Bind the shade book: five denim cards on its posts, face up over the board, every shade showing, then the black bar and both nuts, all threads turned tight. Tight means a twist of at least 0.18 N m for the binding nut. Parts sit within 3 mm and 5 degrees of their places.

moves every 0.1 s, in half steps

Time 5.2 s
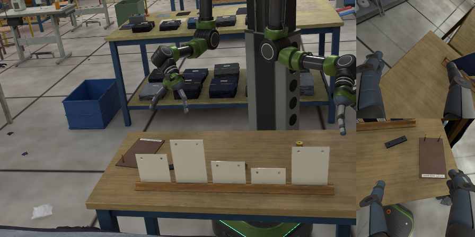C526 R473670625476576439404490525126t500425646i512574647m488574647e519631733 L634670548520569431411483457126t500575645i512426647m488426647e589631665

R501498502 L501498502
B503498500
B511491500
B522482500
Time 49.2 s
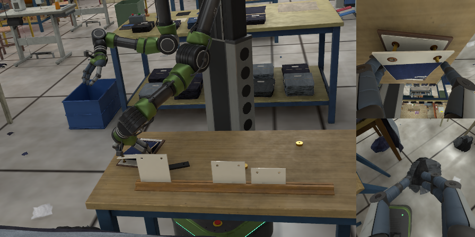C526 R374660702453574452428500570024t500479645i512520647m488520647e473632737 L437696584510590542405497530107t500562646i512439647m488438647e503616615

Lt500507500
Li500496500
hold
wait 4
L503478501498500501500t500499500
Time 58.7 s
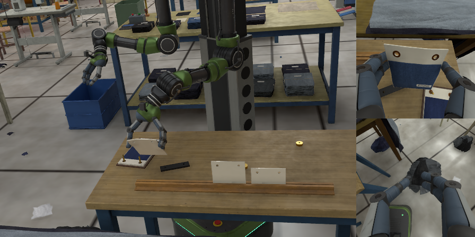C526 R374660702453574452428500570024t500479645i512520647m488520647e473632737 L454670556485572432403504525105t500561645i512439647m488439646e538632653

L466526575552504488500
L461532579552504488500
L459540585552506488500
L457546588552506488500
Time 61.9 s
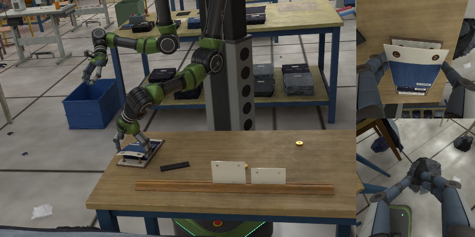C526 R374660702453574452428500570024t500479645i512520647m488520647e473632737 L437692582500600503405499532105t500561645i512439647m488439646e517627633

L500502500504500498500
L500504500506500499500
L500508500508500498500
L502510499508500498500
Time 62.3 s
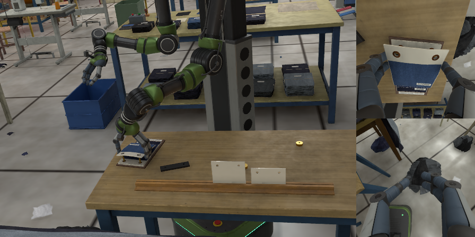C526 R374660702454574452428500570024t500479645i512520647m488520647e473632737 L437693582501600505405499532105t500561645i512439647m488439646e516626632

L503510501508500498500
L503510501508500498500
L503510501510500497500
L502512499510500497500
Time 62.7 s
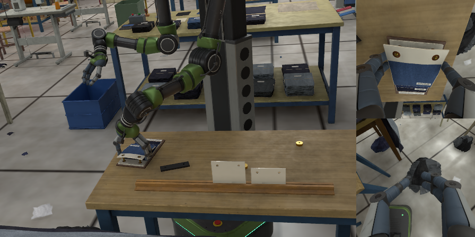C526 R374660702453574452428500570024t500479645i512520647m488520647e473632737 L437695582502599510405498532105t500561645i512440647m488439646e514625629

L500512500512500496500
L501512502511500495500
L501508502507500496500
hold
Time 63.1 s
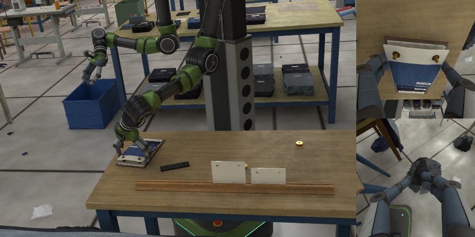C526 R374660702453574452428500570024t500479645i512520647m488520647e473632737 L437696582504599516405499531105t500561645i512439647m488439646e512624626

hold
L503500501
hold
hold
Li500501500m500501500
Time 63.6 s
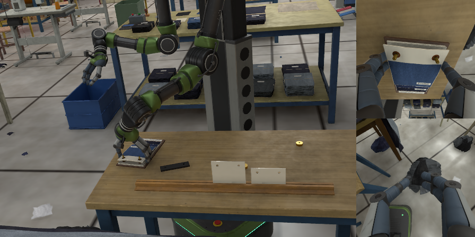C526 R374660702453574452428500570024t500479645i512520647m488520647e473632737 L437697582504599517405499531105t500561645i512439646m488439646e511623626

Lt500499500i500500501m500500501
Lt500502500i500498500m500498500
Lt500503500i500497500m500497500
Lt500505500i500496500m500496500
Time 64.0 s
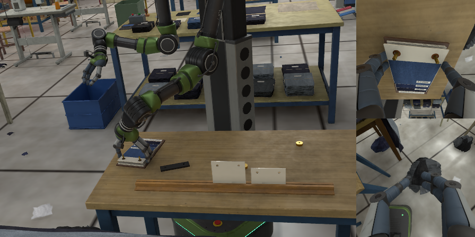C526 R374660702454574452428500570024t500479645i512520647m488520647e473632737 L437697582504599517405499531109t500563645i512437647m488436647e511623626

Lt500506500i500496500
Lt500504500m500498500
hold
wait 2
L503480501498500501500
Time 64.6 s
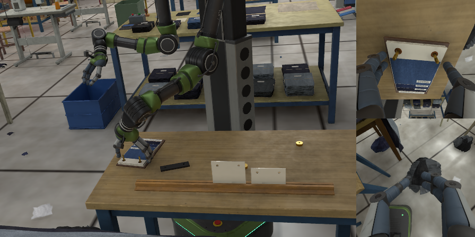C526 R374660702453574452428500570024t500479645i512520647m488520647e473632737 L437697582504599517405499531117t500568645i512434647m488433647e511623626

L506460499494500501500
L514440497482498504500
L528430493470498508500
L543428488461498511500
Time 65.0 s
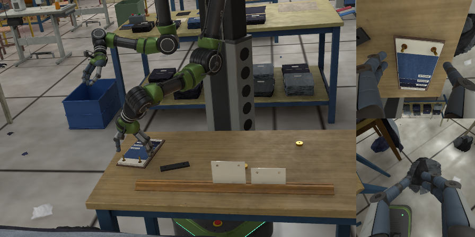C526 R374660702454574452428500570024t500479645i512520647m488520647e473632737 L439688581502600507405500531117t500568645i512434647m488433647e515626630

L557430480454496511500
L572436473452496511500
L582446468450496511500
L593456463450496511500
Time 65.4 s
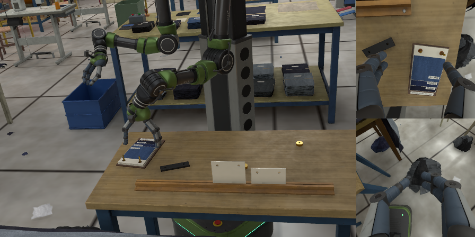C526 R374660702453574452428500570024t500479645i512520647m488520647e473632737 L450679576495598481404501529117t500568645i512434647m488433647e527630642

L602466458450496511500
L609474455450496511500
L616482451447496511500
L620490449447496511500
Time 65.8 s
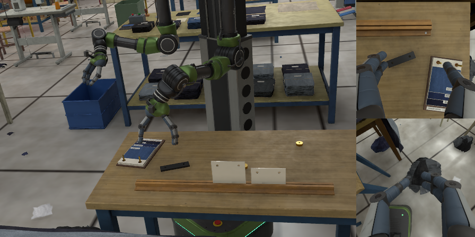C526 R374660702454574452428500570024t500479645i512520647m488520647e473632737 L466675568490589455404502526117t500568645i512434647m488433647e540632655

L624498448447496511500
L625504447448496512500
L627508446450496511500
L626512444450496511500
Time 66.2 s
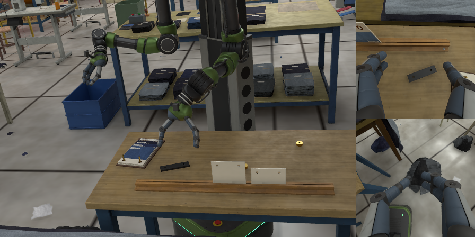C526 R374660702453574452428500570024t500479645i512520647m488520647e472632737 L485675559485573433403502524117t500568645i512434647m488433647e546630668

L625514442447496511500
L622516444447496511500
L616518445447496511500
L609518446448494512500
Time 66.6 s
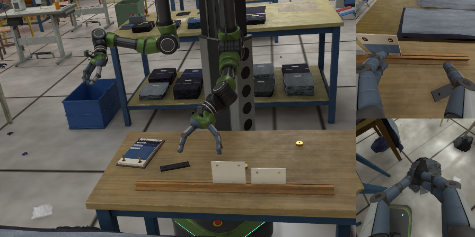C526 R374660702454574452428500570024t500479645i512520647m488520647e472632737 L504677549482551416402502522117t500568645i512434647m488433647e543629676

L601518448448494512500
L593518449448494512500
L583514452447496511500
L571512458447496511500
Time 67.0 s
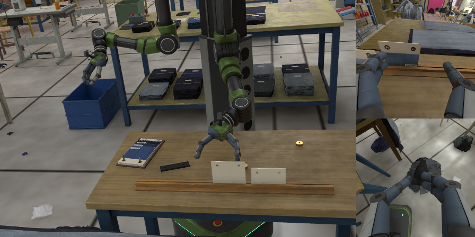C526 R374660702454574452428500570024t500479645i512520647m488520647e472632737 L518680541482526405402501519117t500568645i512434647m488433647e538630670

L557508463450494511500
L542504472458494510500
L530502479468496507500
L517498489479498504500
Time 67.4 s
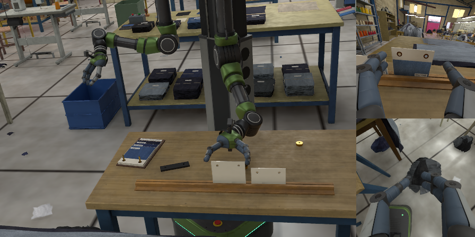C526 R374660702453574452428500570024t500479645i512520647m488520647e472632737 L524680536483503401401500517117t500568645i512434647m488433647e538631660

L509498496
hold
hold
hold
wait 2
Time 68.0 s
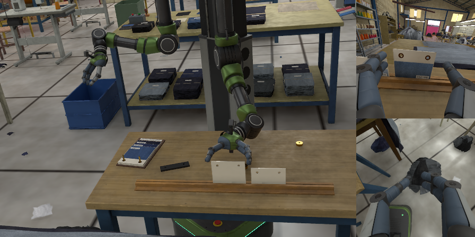C526 R374660702453574452428500570024t500479645i512520647m488520647e472632737 L525680536484500401401500516117t500568645i512434647m488433647e538632658

L501500488498498501500
L499500476
L498500465
L497500462
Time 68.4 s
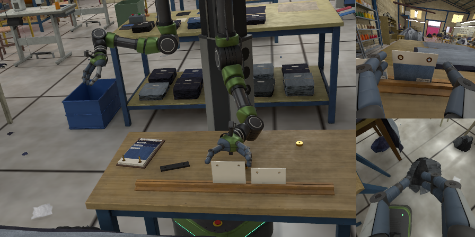C526 R374660702453574452428500570024t500479645i512520647m488520647e472632737 L524680532485500401401500515117t500568645i512434647m488433647e539632655

L497500468
L498500474
L499498485
hold
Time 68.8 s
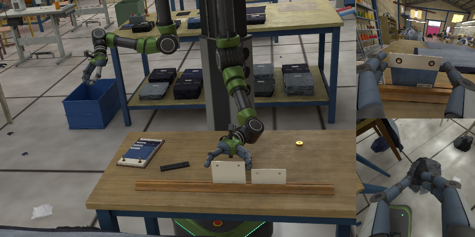C526 R374660702453574452428500570024t500479645i512520647m488520647e472632737 L524681528485500401401500515117t500568645i512434647m488434647e539632651

hold
hold
Lm500501500
hold
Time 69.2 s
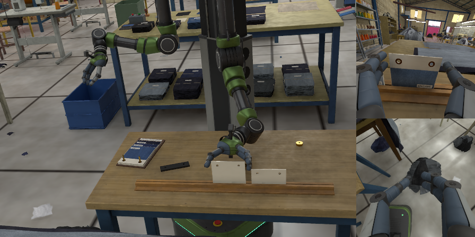C526 R374660702453574452428500570024t500479645i512520647m488520647e472632737 L524680528485500401401500515117t500568645i512434647m488434647e539632651

Lt500495500i500504500m500504500
Lt500494500i500505500m500505500
Lt500494500i500505500m500505500
Lt500495500i500505500m500505500
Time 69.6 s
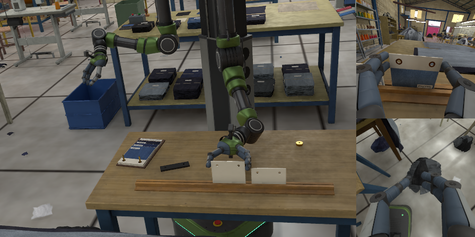C526 R374660702453574452428500570024t500479645i512520647m488520647e472632737 L524680528485500401401500515107t500562645i512438647m488439647e539632650

Lt500498500i500501500m500501500
Lt500498501
hold
hold
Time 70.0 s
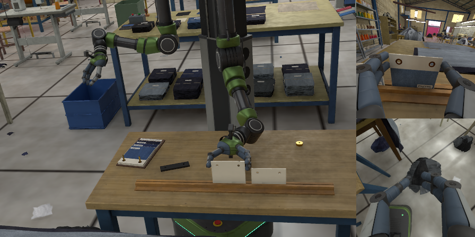C526 R374660702453574452428500570024t500479645i512520647m488520647e472632737 L524680528485500401401500515106t500562645i512438647m488439646e539632650

hold
L501480502
L499464503
L489452510506500499500
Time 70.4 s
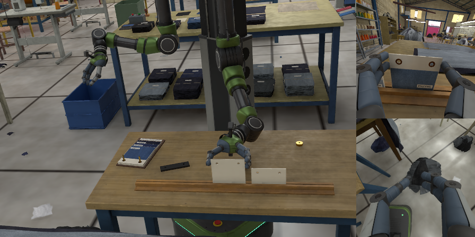C526 R374660702453574452428500570024t500479645i512520647m488520647e472632737 L524678528485500401401500515106t500562646i512438647m488439646e539632652

L476452519514502497500
L451456536526502494500
L428462549536504491500
L408468561543504488500
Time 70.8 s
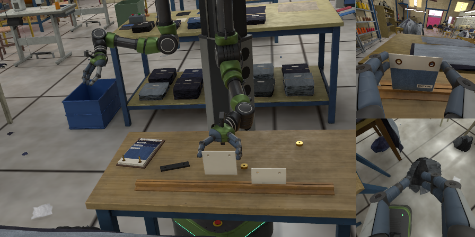C526 R374660702453574452428500570024t500479645i512520647m488520647e472632737 L516672533483515403402501517106t500562646i512438647m488439646e538631662

L398476569547504488500
L392484571549504487500
L391494572550504489500
L387502574550504489500
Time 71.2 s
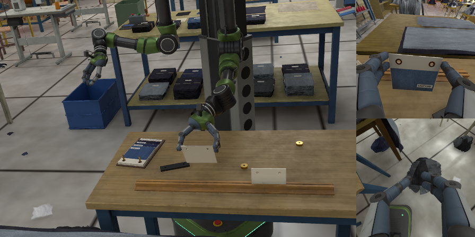C526 R374660702453574452428500570024t500479645i512520647m488520647e472632737 L498670544483541410402503520106t500562646i512438647m488439646e542630672

L385508575550504489500
L384516576550504489500
L382522577552504488500
L382528577552504488500
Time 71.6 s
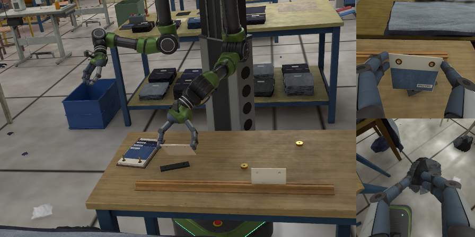C526 R374660702453574452428500570024t500479645i512520647m488520647e472632737 L479673556484564425403504524106t500562646i512438647m488439646e547630670

L381530575552504488500
L383534574552504488500
L383536574552504488500
L386538572552504488500
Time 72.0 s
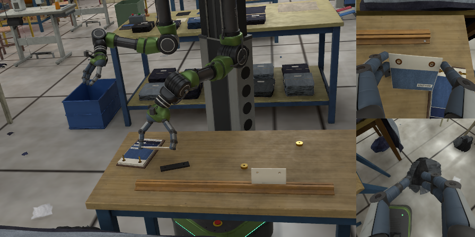C526 R374660702453574452428500570024t500479645i512520647m488520647e472632737 L461680568488583446404503527106t500562646i512438647m488439646e543631659

L387538569552504488500
L392536567552504488500
L401534561550504489500
L418528550542504490500
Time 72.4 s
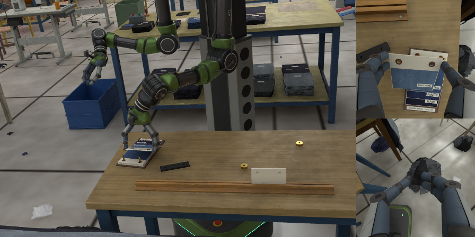C526 R374660702453574452428500570024t500479645i512520647m488520647e473632737 L444686578493595470405502530106t500562646i512438647m488439646e532631647

L440520536532504493500
L463512525
L482506513511502499500
L493502508
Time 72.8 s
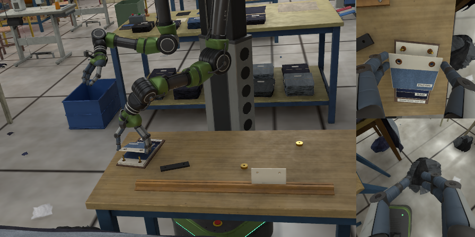C526 R374660702454574452428500570024t500479645i512520647m488520647e473632737 L437688582495598481405501531106t500562646i512438647m488439646e524630642

hold
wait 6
L503498501
hold
hold
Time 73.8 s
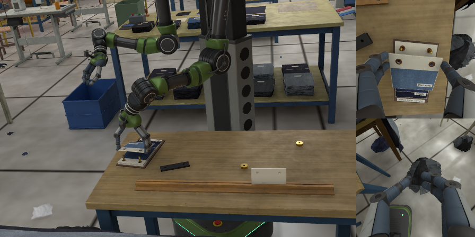C526 R374660702453574452428500570024t500479645i512520647m488520647e473632737 L437688583495598482405501531106t500562646i512438647m488439646e524630641

L498502487502500499500
L495504476
L493506468502502499500
L493504468502502499500
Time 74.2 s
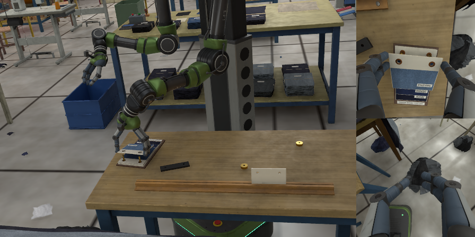C526 R374660702454574452428500570024t500479645i512520647m488520647e473632737 L436689579495598483405501532106t500562646i512438647m488439646e522629639

hold
L498500487
hold
hold
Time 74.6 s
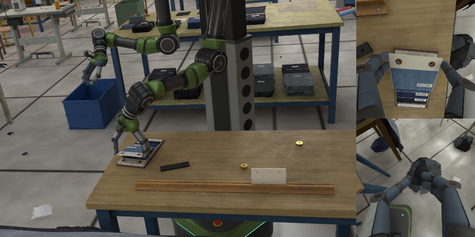C526 R374660702453574452428500570024t500479645i512520647m488520647e473632737 L436690577495598483405501532106t500562646i512438647m488439646e520628637

hold
hold
L501502502502500499500
L501506502504500498500
L500508500506500499500
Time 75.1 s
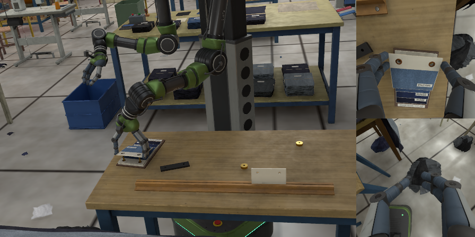C526 R374660702454574452428500570024t500479645i512520647m488520647e473632737 L436690577496599484405501532106t500562646i512438647m488439646e520628637

L502510499508500498500
L502512499508500498500
L502512499508500498500
L503518501510500497500
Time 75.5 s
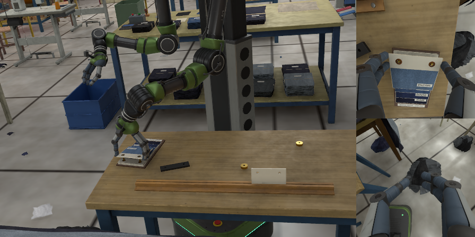C526 R374660702453574452428500570024t500479645i512520647m488520647e473632737 L436692577497599488405501532106t500562646i512438647m488439646e518628635

L502520499513500496500
L502526499515500495500
L501524497515500495500
L502518499
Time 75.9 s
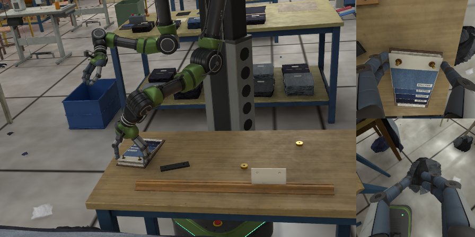C526 R374660702453574452428500570024t500479645i512520647m488520647e473632737 L436696577499600495405501532106t500562646i512438647m488439646e515626632

hold
hold
hold
L501500502
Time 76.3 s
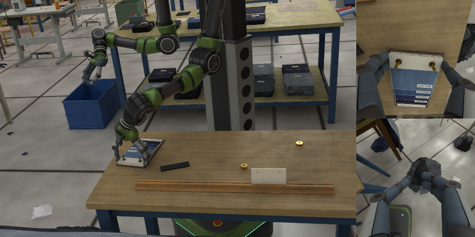C526 R374660702453574452428500570024t500479645i512520647m488520647e473632737 L436697577500600498405501532106t500562646i512438647m488439646e514626630

hold
Lt500499500
hold
Lt500501500i500499500m500499500
Lt500502500i500498500m500497500
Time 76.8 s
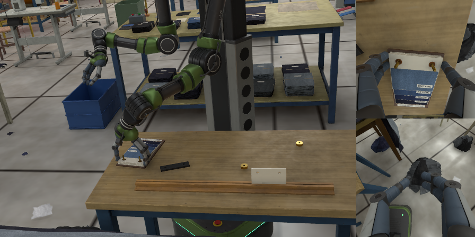C526 R374660702454574452428500570024t500479645i512520647m488520647e473632737 L435697577500600498405501532109t500563645i512437647m488437646e514626630

Lt500504500i500496500m500496500
Lt500504500i500496500m500496500
hold
Li500499500
Lt500501500
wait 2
L504476500498500501500
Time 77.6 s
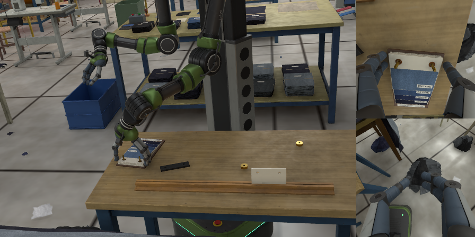C526 R374660702453574452428500570024t500479645i512520647m488520647e473632737 L435697577500600498405501532117t500567645i512434646m488434646e514626630

L509454500494500501500
L524424495484498504500
L544406489472498507500
L572398482462496510500
